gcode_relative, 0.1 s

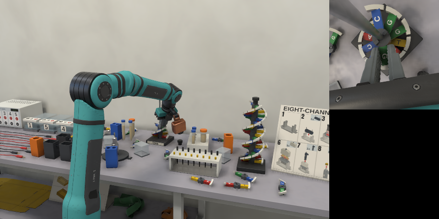R 749 140 99, 20 42 -89, 90 -43 0, 13. Base. Camera -494 -777 590, 78 57 -25, 58 -81 -1

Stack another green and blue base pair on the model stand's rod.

G91 G1 X0.7 Y-0.3 Z-0.1 A0.1 B-0.1 C0.4 S25.8
